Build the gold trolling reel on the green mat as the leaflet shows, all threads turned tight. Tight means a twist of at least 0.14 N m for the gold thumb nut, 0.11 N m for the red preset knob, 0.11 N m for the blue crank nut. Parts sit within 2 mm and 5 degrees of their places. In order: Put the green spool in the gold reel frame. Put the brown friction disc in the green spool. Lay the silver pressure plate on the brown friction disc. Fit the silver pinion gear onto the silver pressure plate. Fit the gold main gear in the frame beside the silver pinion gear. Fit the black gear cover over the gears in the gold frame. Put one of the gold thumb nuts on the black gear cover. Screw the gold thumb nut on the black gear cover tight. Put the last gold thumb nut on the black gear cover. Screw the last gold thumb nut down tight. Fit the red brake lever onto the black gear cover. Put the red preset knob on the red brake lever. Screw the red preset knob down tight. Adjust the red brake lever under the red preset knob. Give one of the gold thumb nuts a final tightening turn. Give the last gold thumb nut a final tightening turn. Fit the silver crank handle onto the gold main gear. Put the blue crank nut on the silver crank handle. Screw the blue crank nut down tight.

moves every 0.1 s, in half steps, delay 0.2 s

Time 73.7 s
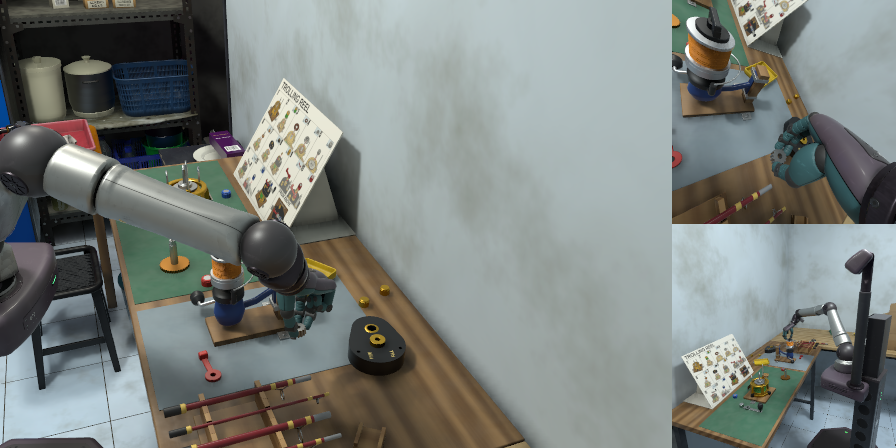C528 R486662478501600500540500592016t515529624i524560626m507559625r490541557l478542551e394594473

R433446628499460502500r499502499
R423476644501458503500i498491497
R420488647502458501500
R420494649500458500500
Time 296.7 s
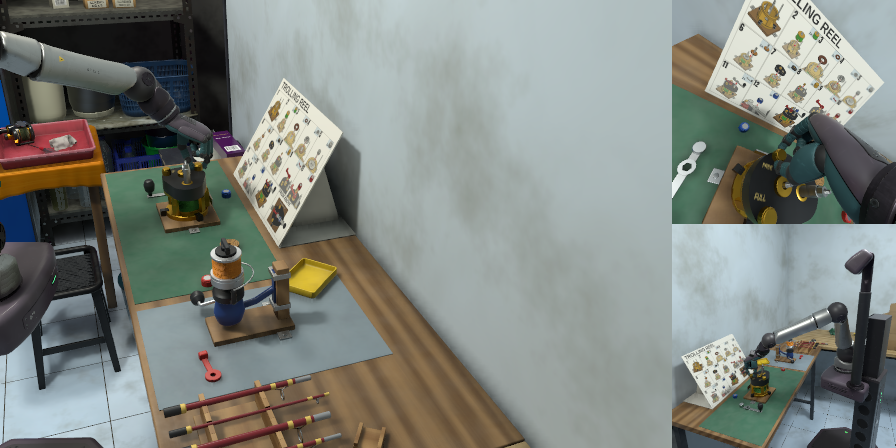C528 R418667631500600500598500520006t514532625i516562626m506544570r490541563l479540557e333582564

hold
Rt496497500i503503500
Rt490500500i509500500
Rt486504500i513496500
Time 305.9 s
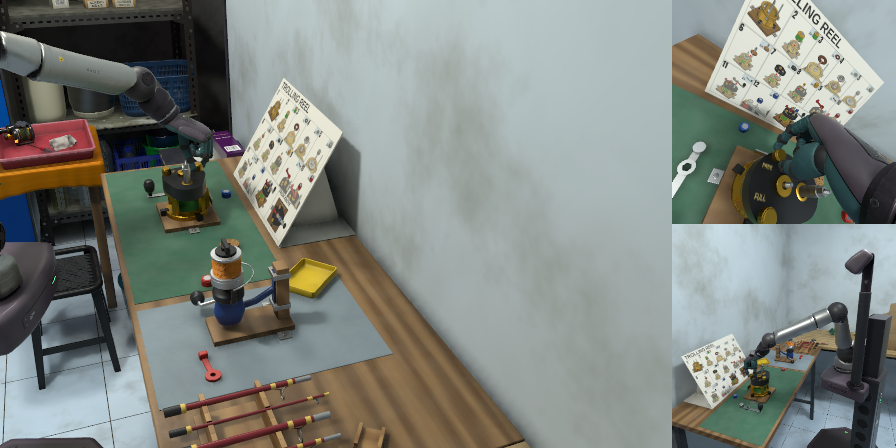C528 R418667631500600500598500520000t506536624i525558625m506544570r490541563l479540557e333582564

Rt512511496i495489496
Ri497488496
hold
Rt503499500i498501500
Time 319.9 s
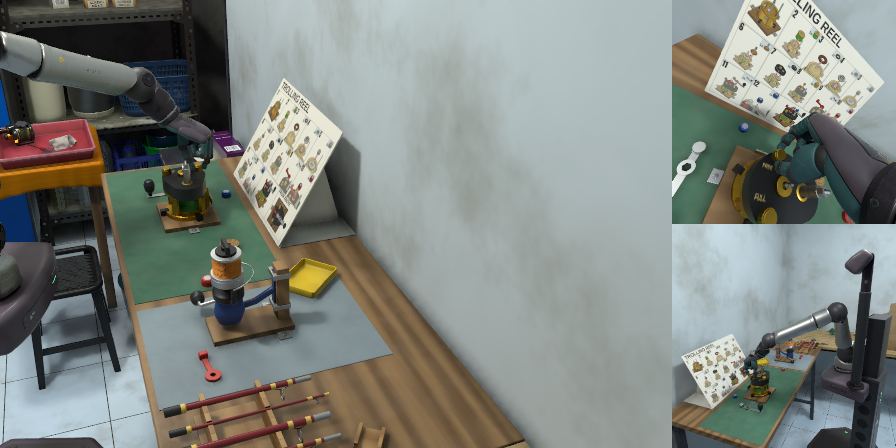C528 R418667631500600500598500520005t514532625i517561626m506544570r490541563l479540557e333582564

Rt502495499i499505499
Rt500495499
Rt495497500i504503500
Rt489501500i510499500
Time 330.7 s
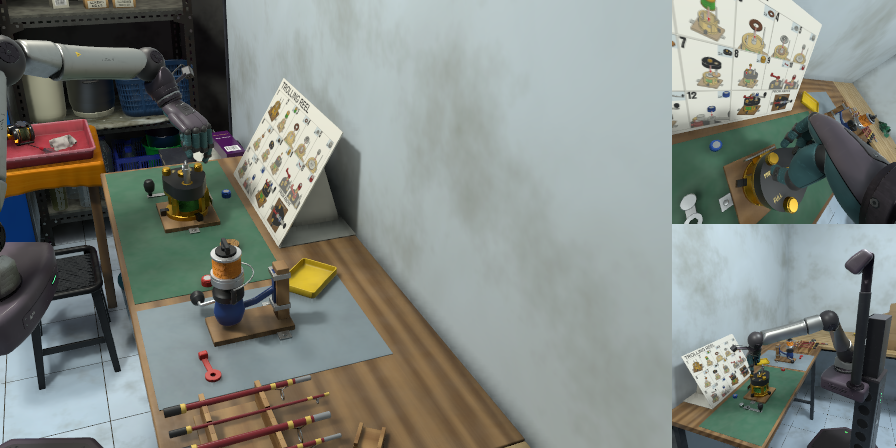C528 R418661631500600500587500450017t515524624i515570625m506543574r490540567l479539559e341589573

Re550482476
Re551484476
Re551488478
Re551492478
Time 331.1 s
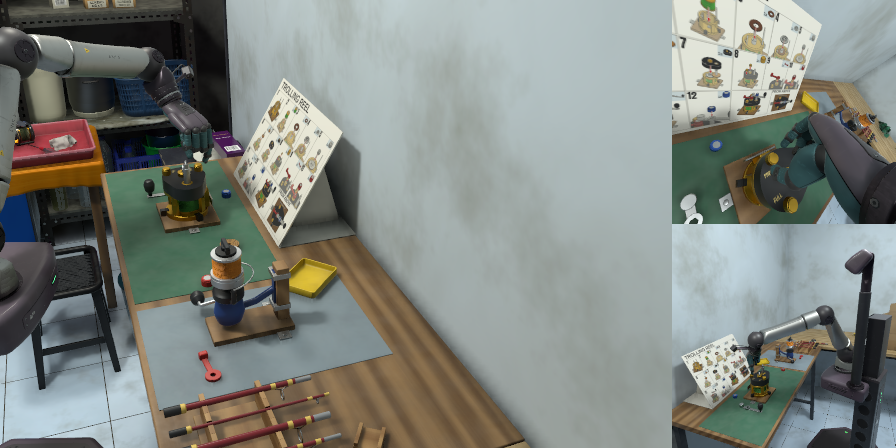C528 R418661631500600500587500450017t515524624i515570625m506543574r490540567l479539559e349586568

Re553496479
Re553498479
Re552500481
Re552502481
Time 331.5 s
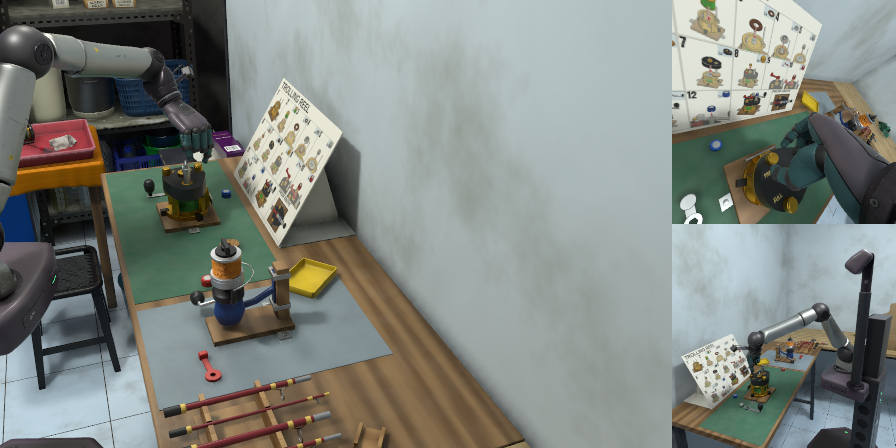C528 R418661631500600500587500450017t515524624i515570625m506543574r490540567l479539559e359584564

Re554506481
Re556508482
R498496499t500502500i500498500e553512483
R498462493t500505499i500495499m500500499r500501499e534500479
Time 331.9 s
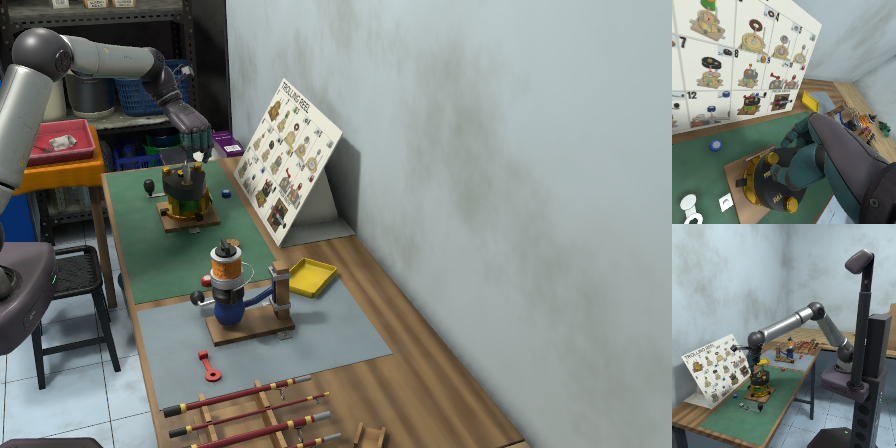C528 R418661631500600500587500450017t515524624i515570625m506543574r490540567l479539559e368585560

R500418485502498501500t500502500i500498500m500501500e510484469
R507390452503490499500t500506499i500494499m500500499
R515394412505482497500t500499500i500501500m500500501
R524426371505476497500
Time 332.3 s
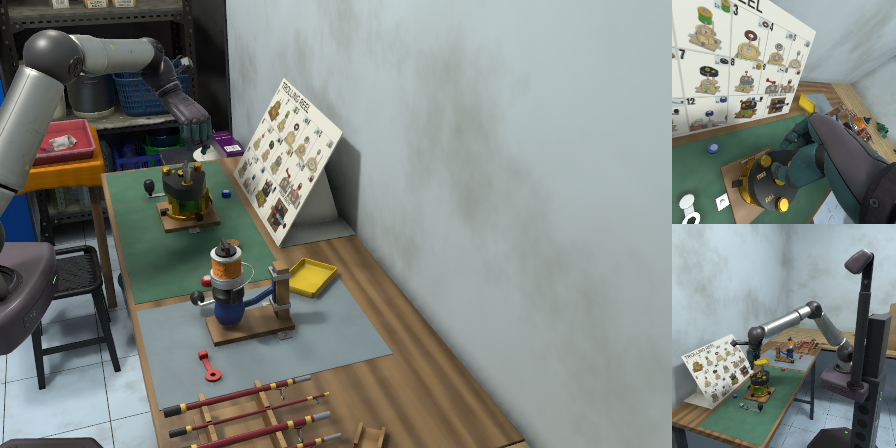C528 R419650628500600500588500452012t515528624i515566625m506543574r490541566l479539559e371582554

R529458348507474498500t500497501
R530484338507472498500
R529494333507472498500
R529496333505472497500
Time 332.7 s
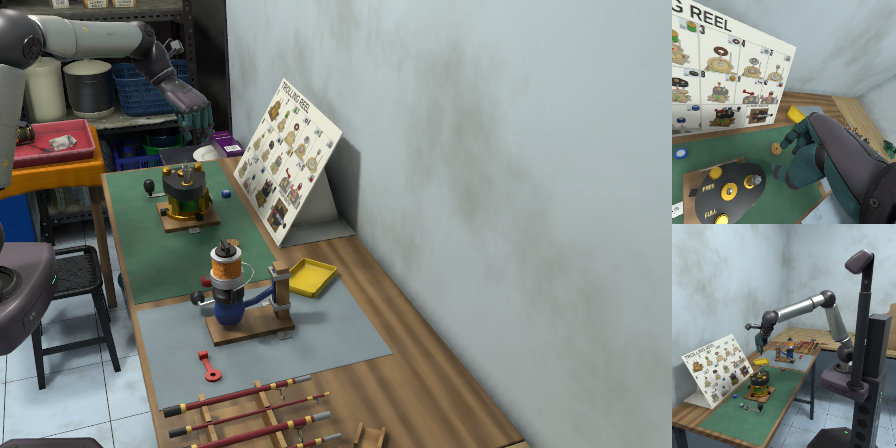C528 R424641604501600505594500466014t515526624i515567625m506543575r490541566l479539559e361568529

R529498333505474497500
R531498334507474498500
R531498334507472498500
R533496334507472498500
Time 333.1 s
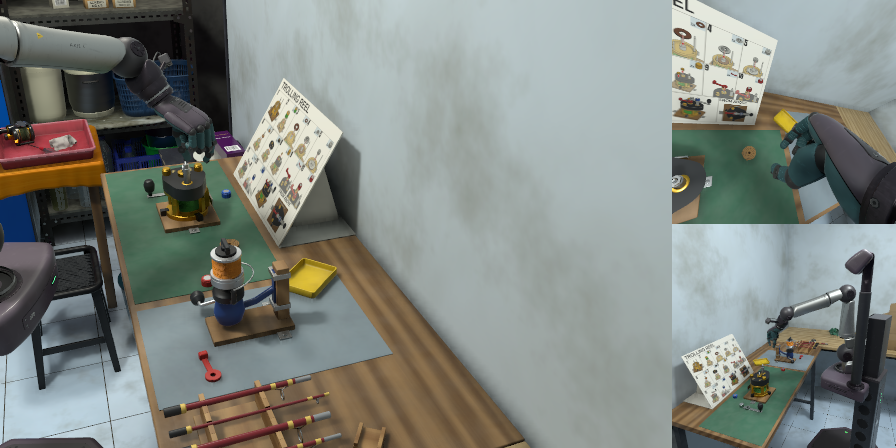C528 R430641575501600509598500482014t515526625i515567625m506543575r490541566l479539559e341564512

R534496332507472498500
R534496332506472500500
R534496332506472500500
R533496334506472500500
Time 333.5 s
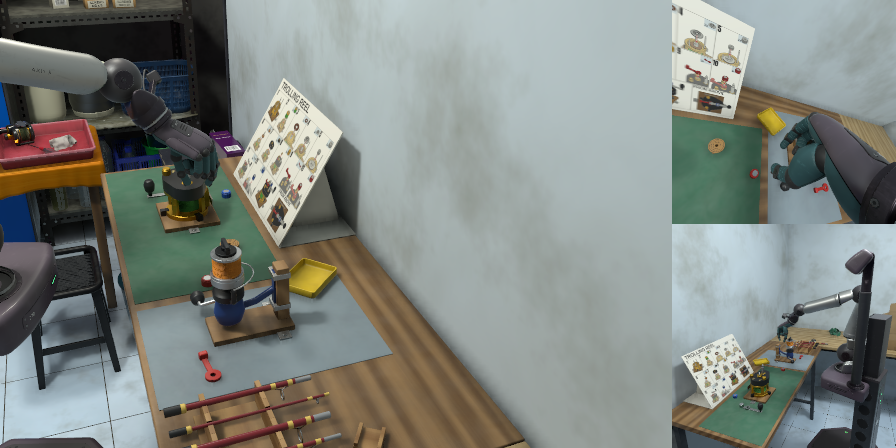C528 R436640545500599514600500499014t515526625i515567625m506543575r490541566l479539559e328565507

R533496334506470500500
R533498334506470500500
R533500334506470500500
R533504334506472500500
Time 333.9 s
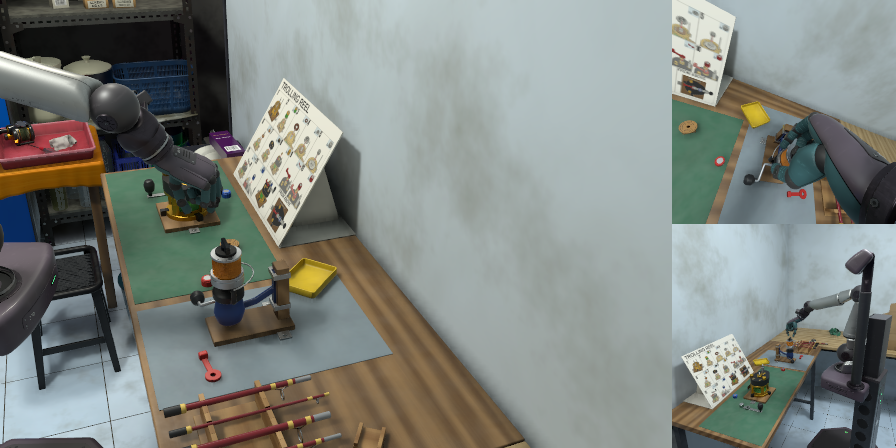C528 R442640516496598518599501517014t515526625i515567625m506543575r490541566l479539559e333564509

R534512339506472500500
R529548362506472502500
R522592391506470502500
R512634435506474502500
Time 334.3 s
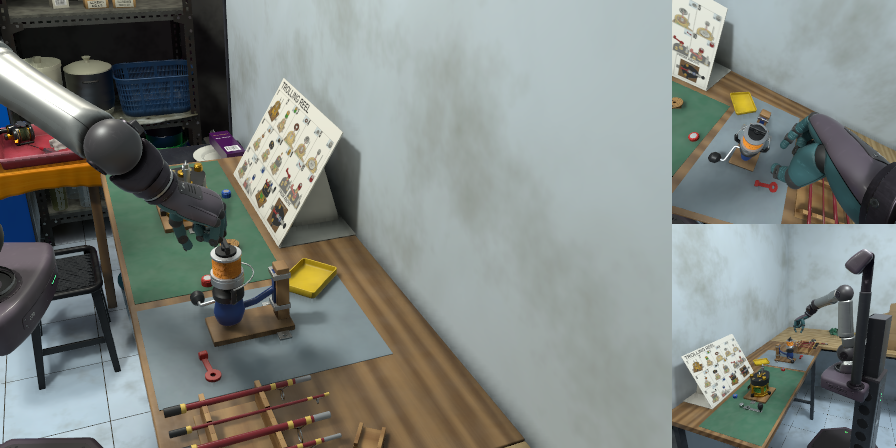C528 R448642488492597521594500533014t515526625i515567625m506543575r490541566l479539559e358566512

R506654468506478502500
R500650494504486501500
R496636501e576542478
R496606501
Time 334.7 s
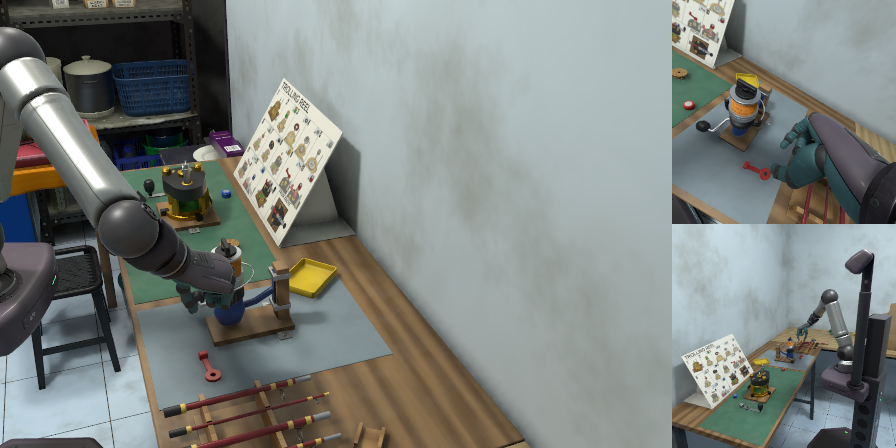C528 R449667479487596523589500546014t515526625i515567625m506543575r490541566l479539559e380574506

R497578501
R498546499
hold
hold
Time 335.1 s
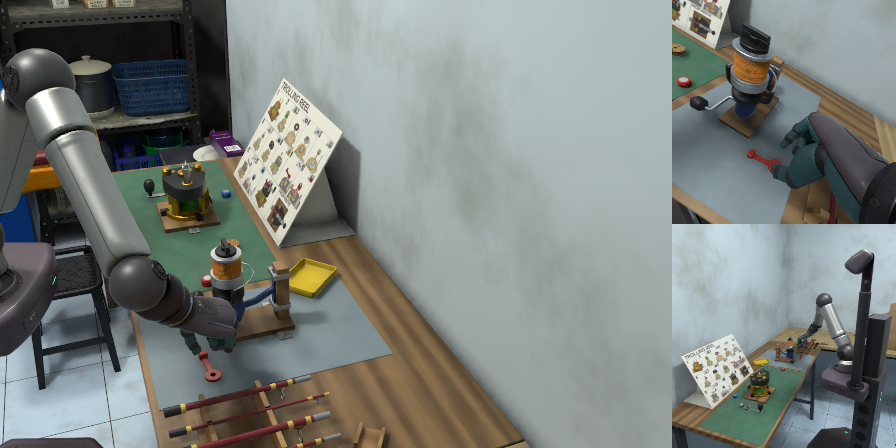C528 R449683480487596523588500547014t515526625i515567625m506543575r490541566l479539559e389579503

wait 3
R499498502
hold
hold
R497498501
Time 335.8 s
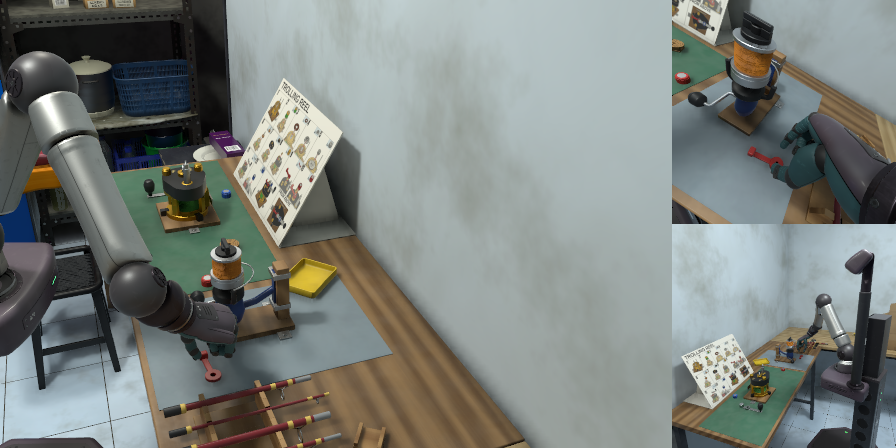C528 R449684480488597523588500547014t515526625i515567625m506543575r490541566l479539559e389579503

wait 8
R491506514
R484514531
R475522547501502498500
R474528550
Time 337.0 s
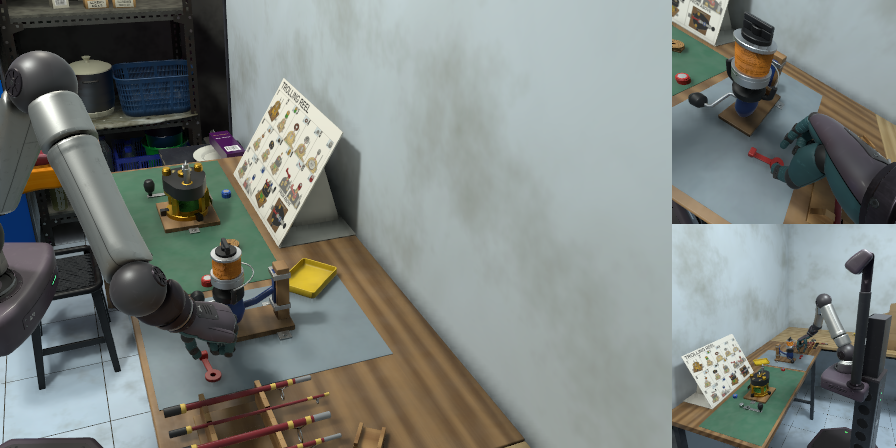C528 R449685481488596523588500547014t515526625i515567625m506543575r490541566l479539559e388579504

R477534541
R485536527498502499500t500507500i500497501
R492534512
R497526503i500496500
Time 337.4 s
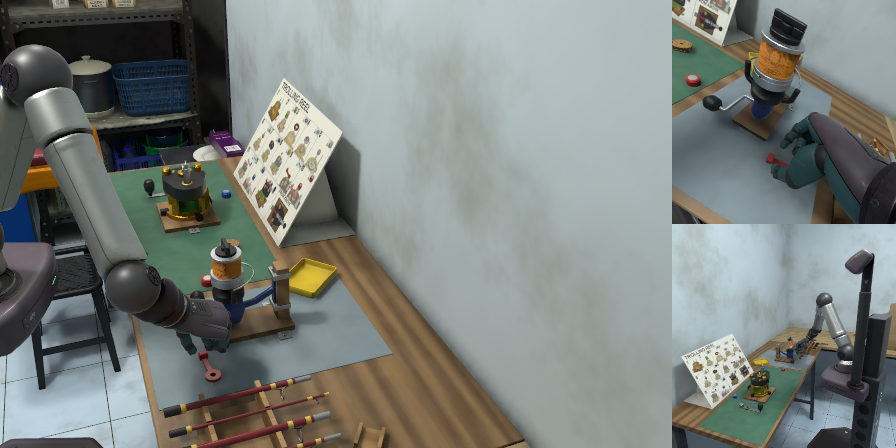C528 R445690489488597523589500546014t515526625i515567625m506543575r490541566l479539559e387578506

R498514499t500505500i500493500
Rt500505500
R498500499t500505500i501494500
Rt500506498i501493498m500500499
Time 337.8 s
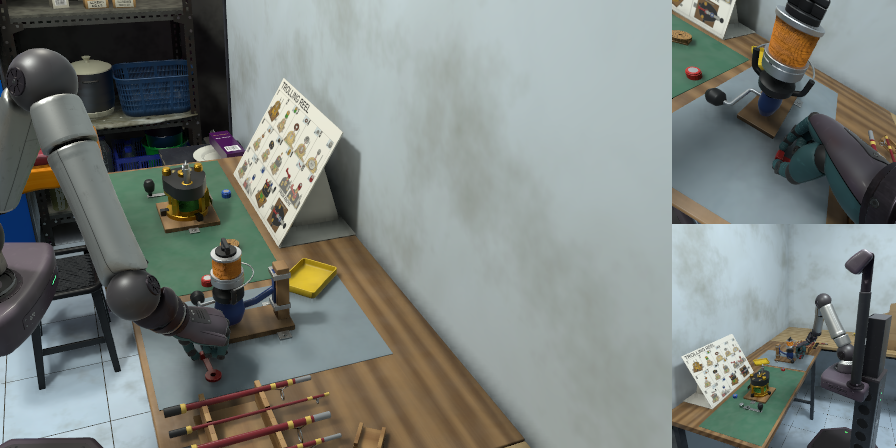C528 R444694490489597523589500545004t515533625i515562626m506543575r490541566l479539559e389579505

Rt501512495i502487495m500500497r500500497l500500498
Rt502517493i503482493
Rt502518493i503484493m500500497l501500497
Rt502519494i503483494m500500497r500500497l501501497
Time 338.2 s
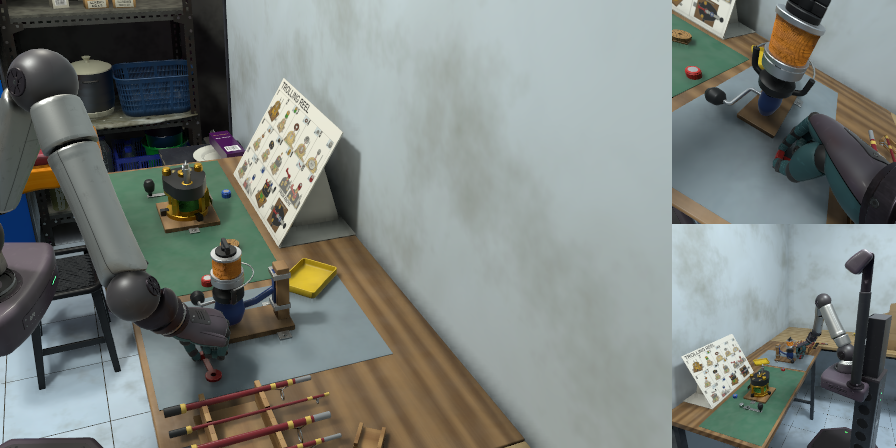C528 R444694490489597523589500545003t515534624i515560626m506543573r490541564l479539558e389579505

Rm500500497
Rm500500497r500500497l500500498
Ri503482493m500500497r500500497l500500498
R498496499
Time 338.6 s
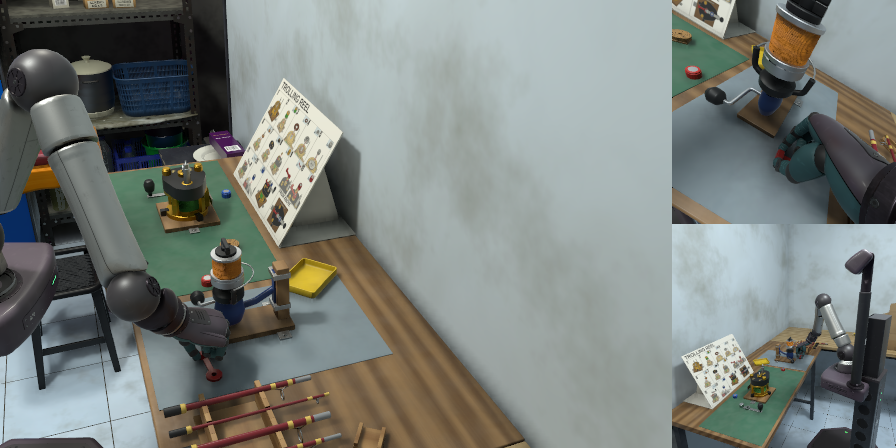C528 R444695490489597523589500545002t515536624i516561626m507544569r490541561l479540555e389579505

R498476499t502517494m500500497r499501497l500501498
R498450499e474482517
R498416499m500500497l500501498
R499388502
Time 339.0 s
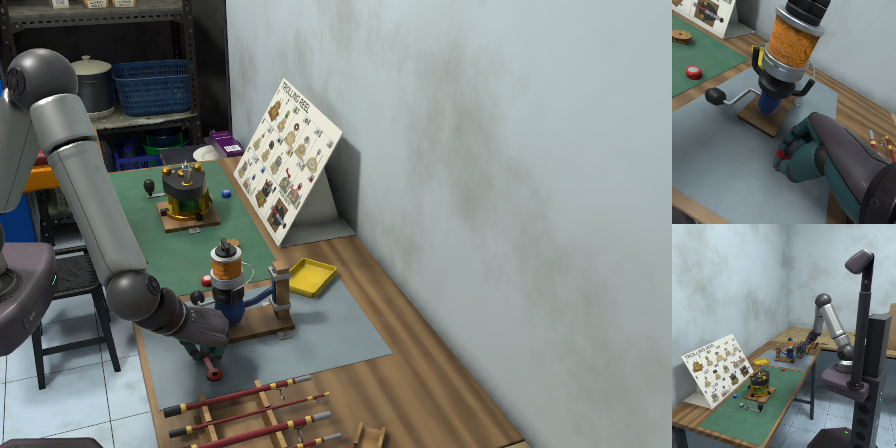C528 R444692490489597523589500545002t515535624i517561626m507544566r490541558l479540553e386577506

R498362499m500501498r500501499l500501499
R497344501
R497336503
R494338513
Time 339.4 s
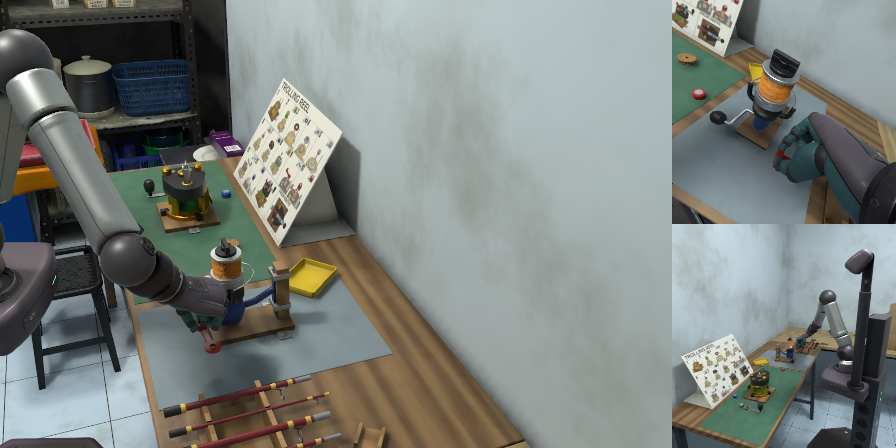C528 R444672490489597523589500545002t515535624i517561626m507544563r490542556l478541551e372570510

R486358544
R477384581502502501500
R466428621
R459468644
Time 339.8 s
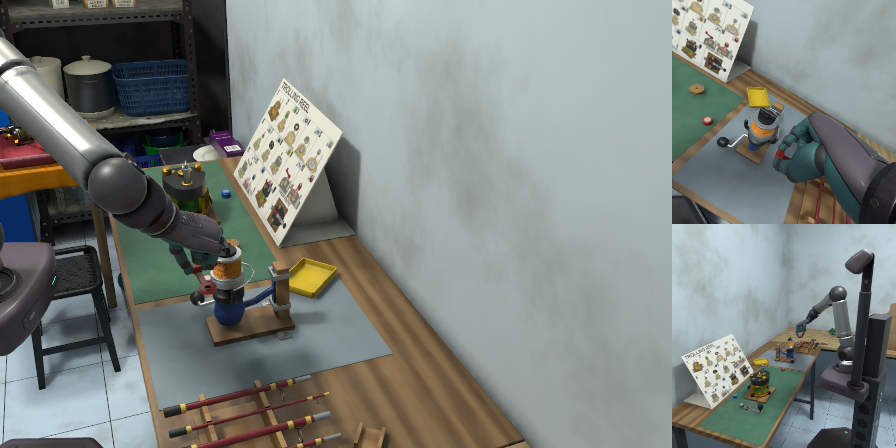C528 R443645495489597523589500545002t515535624i517561626m507545563r490542556l478542551e353565512

R455496656
R455506658
R455508658500502500500
R457508658
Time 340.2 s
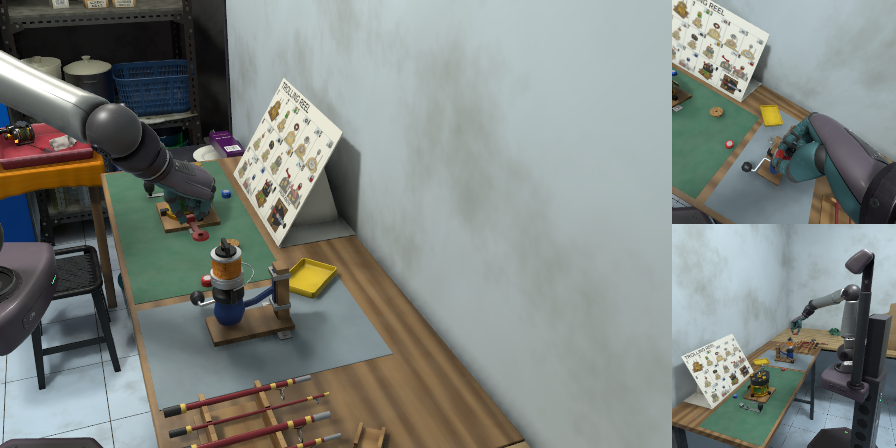C528 R436639520489597523590500544002t515536624i517561626m507545563r490542556l478542551e335564510

R457508658
R457508658
R455508658502502501500
R457506658
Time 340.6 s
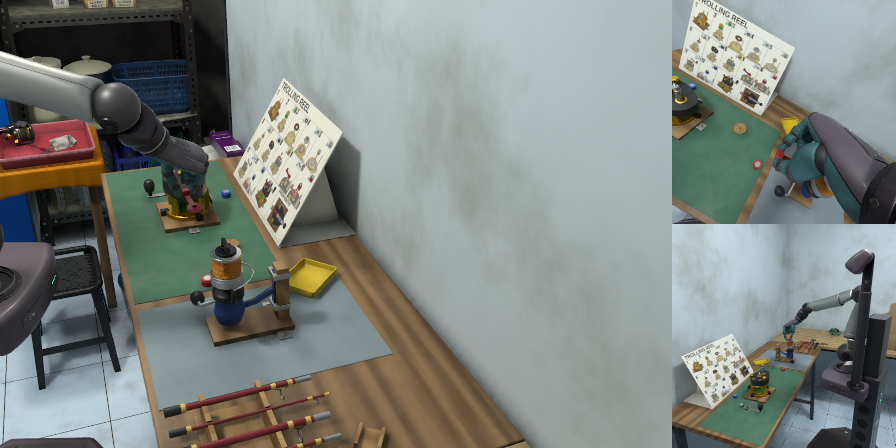C528 R429640548489597523590500544002t515536624i517561626m507545563r490542556l478542551e328565506

R457508658
R457508658501502498500
R457508658
R455506658503502499500t503518494r500501499
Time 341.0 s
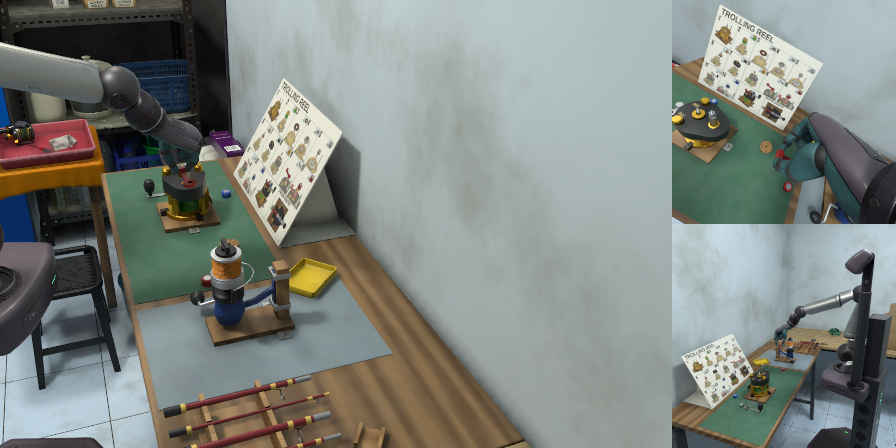C528 R421642577489597523590500543002t515536624i517561626m507545563r490542556l478542551e333564507

R455506658
R455508658502504501500
R457512656
R459520651e568518591
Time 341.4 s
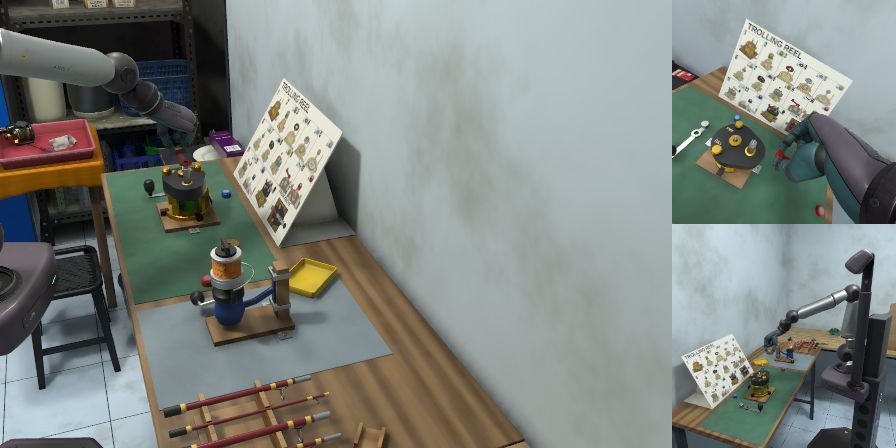C528 R413644606489597523591500543002t516535625i517561626m507545563r490543556l478542551e346564515

R466542621
R474564588503502499500
R485570548
R494560519
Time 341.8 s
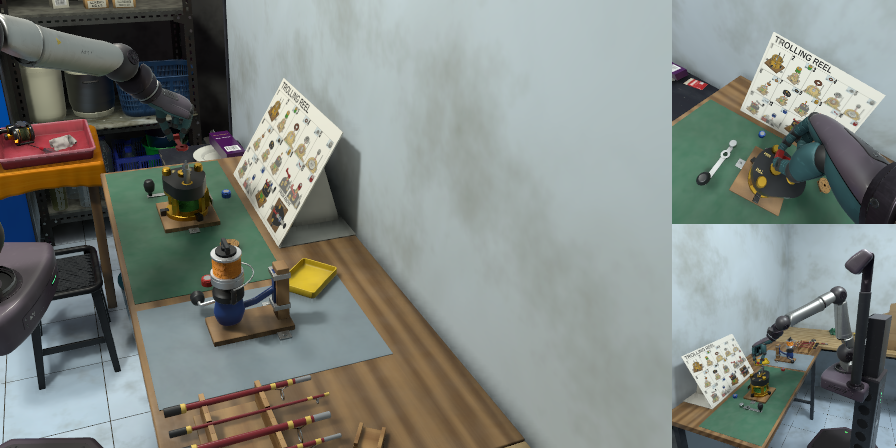C528 R406649631489597523591500541002t516535625i517561626m507545563r490543556l478542551e357568530

R497536501
R499516497
R499502497
hold
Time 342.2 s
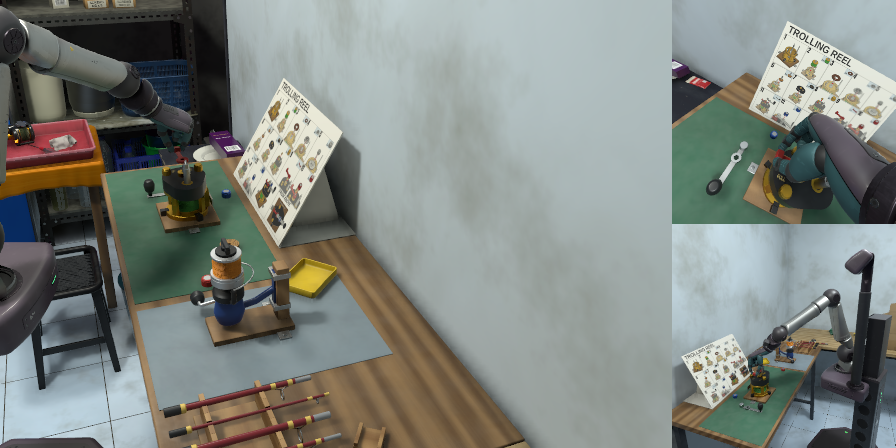C528 R405659636490597524591500541002t516535625i517561626m507545563r490543556l478542551e358569535

hold
hold
hold
R499498496
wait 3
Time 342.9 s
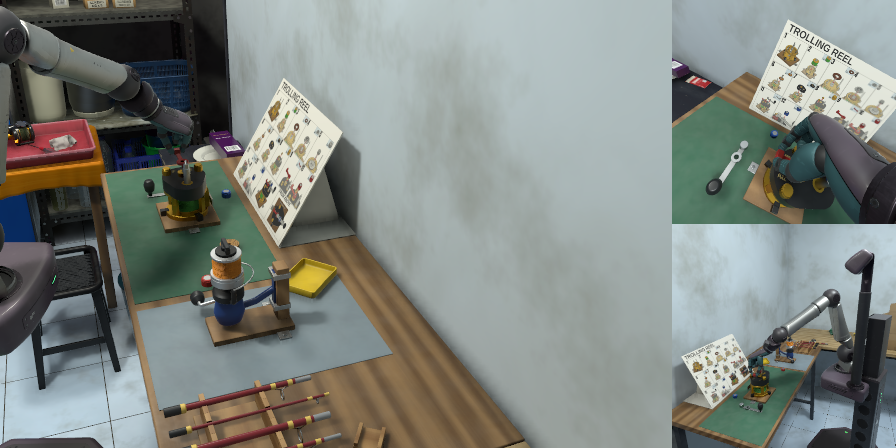C528 R405659635490597524591500541002t516535625i517561626m507545563r490543556l478542551e358569535

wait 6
R501498496501500498500
R501500496499500496500
R501504496
R499508497
R499510497
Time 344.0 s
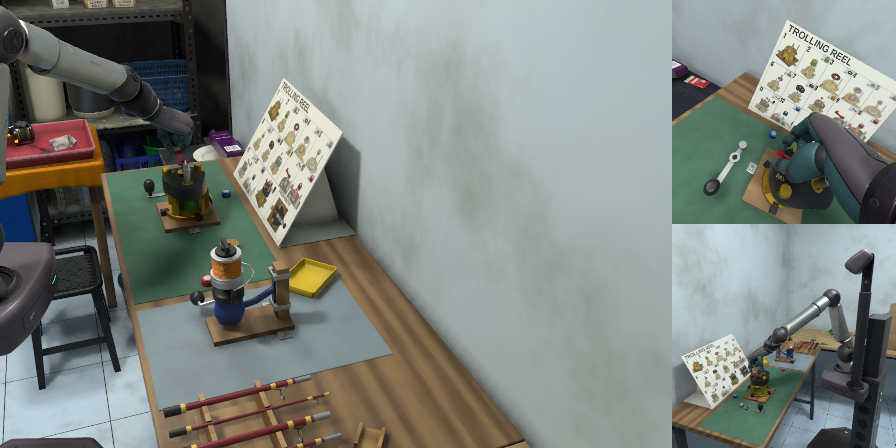C528 R406659635492597523591498541002t516535625i517561626m507545563r490543556l478542551e358569536

R499512497
R499512497
R499514497t504518493i502483494
R499514497
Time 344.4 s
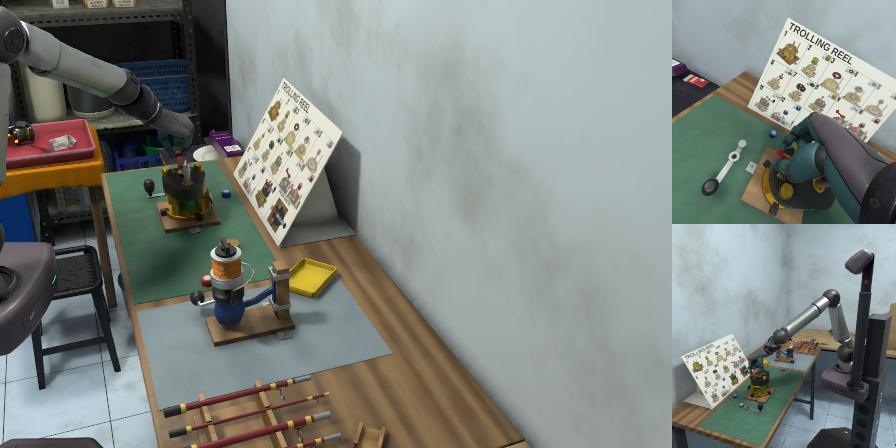C528 R406662635492597523591498541002t516535625i517561626m507545563r490543556l478542551e358570537

R499512497
R499512497
R499510497
Rt501517494
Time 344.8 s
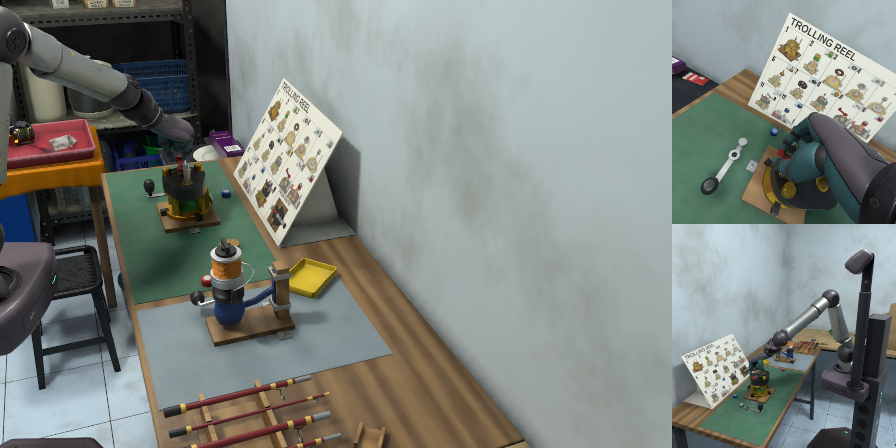C528 R406664635492597523591498541002t518536624i516561626m507545563r490543556l478542551e358570538

hold
hold
R503498499
R504498499
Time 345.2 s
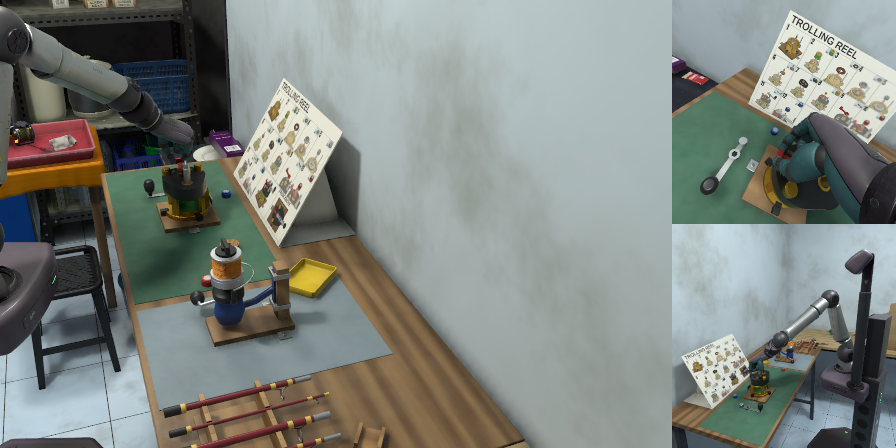C528 R406665635492597523591498541002t517536624i516561626m507545563r490543556l478542551e358570538

R502498501
hold
R494498498
R495498496
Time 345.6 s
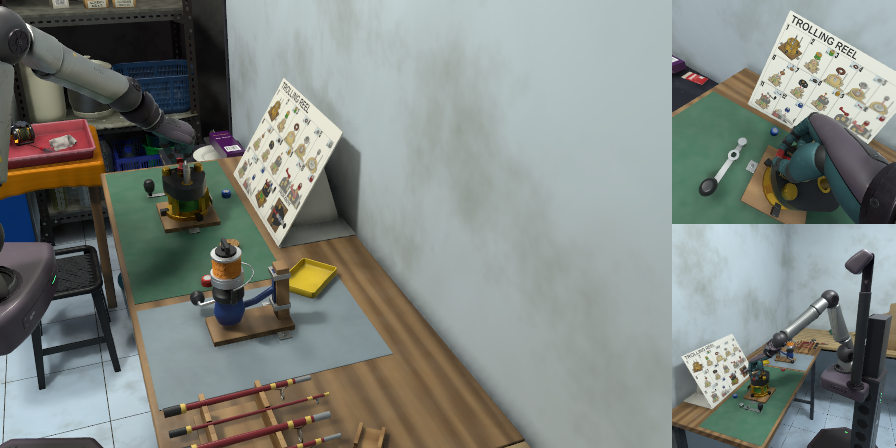C528 R406665635492597523591498541002t517536624i516561626m507545563r490543556l478542551e359570538

R495498494
R500498494
R501498496
R503500497
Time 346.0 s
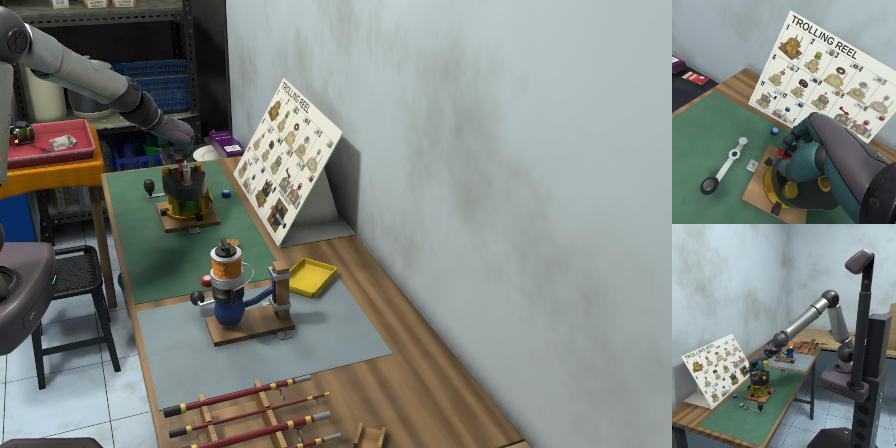C528 R406665635492597523591498541002t517536624i516561626m507545563r490543556l478542551e358570538

R504500499
hold
R500498500
R496498499
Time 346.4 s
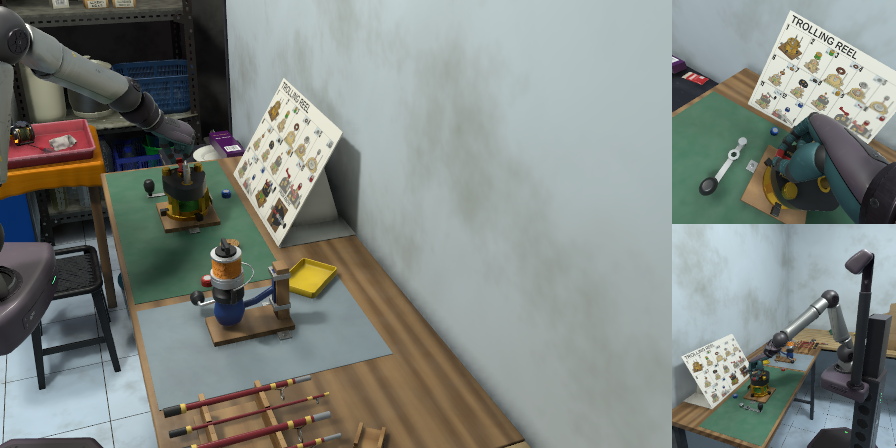C528 R406665635492597523591498541002t517536624i516561626m507545563r490543556l478542551e359570538

hold
R497498497
hold
hold
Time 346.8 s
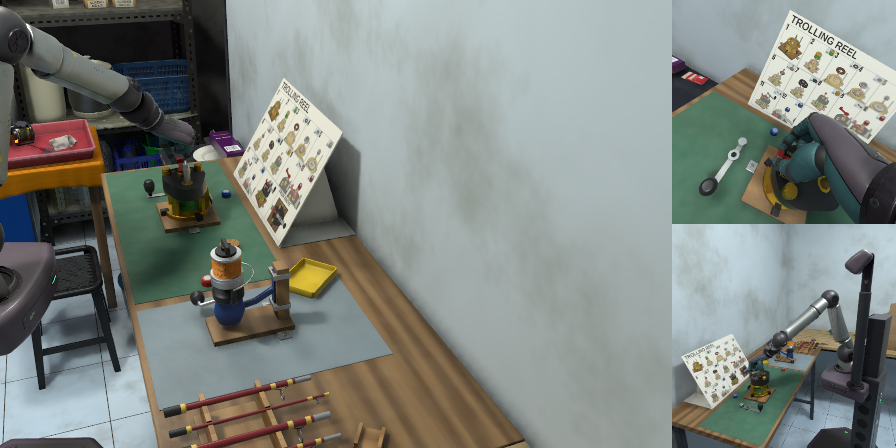C528 R406665635492597523591498540002t517536624i516561626m507545563r490543556l478542551e358570538

hold
Rt500513496i501486496
Rt500504499i500495499
Rt500499500i500501500
Rt501497500i501503500
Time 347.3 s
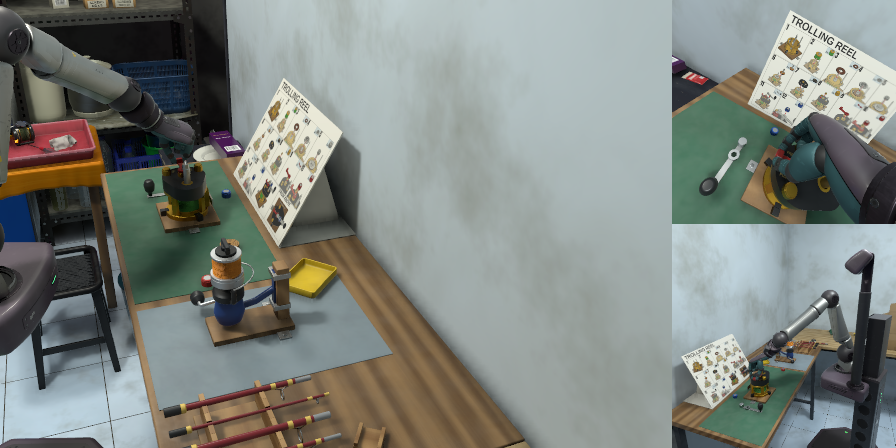C528 R406665635492597523591498541002t517536624i515561626m507545563r490543556l478542551e358570538

Rt500495500i500505500
Rt499492499i499506499m500501503r500498504l500498504
Ri499503500m500498507r500499503l500499503
Rt499496500m500498508r500498507l501498506
